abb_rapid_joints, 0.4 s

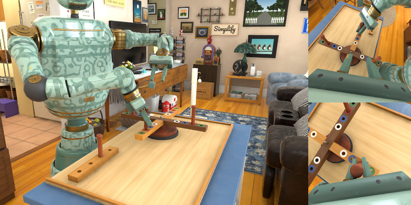R joints 66 14 -70 87 -147 83 -21, 524 45 893, 22 42 -88, 88 -47 0, 15. L joints 91 84 -88 134 -97 53 -30, 400 224 1031, 32 -59 -74, -88 -48 0, 42. Torso joints 327. Base. Camera 1180 -584 1230, -68 68 -27, 71 71 1
T_ROB_R: MoveAbsJ [65.6,14.3,-70.2,87.3,-146.9,82.7,-20.6], vmax, fine, tool0;
T_ROB_R: g_MoveTo 15.0;
T_ROB_L: MoveAbsJ [91.3,84.3,-88.4,134.4,-97.3,53.4,-29.7], vmax, fine, tool0;
T_ROB_L: g_MoveTo 41.8;
Set_torso [326.7];
Set_base [0.0,0.0,0.0];

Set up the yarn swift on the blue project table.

T_ROB_R: MoveAbsJ [64.8,14.1,-70.4,86.4,-147.1,81.7,-20.7], vmax, fine, tool0;
T_ROB_R: g_MoveTo 0.3;
Set_base [-0.1,-0.1,0.0];
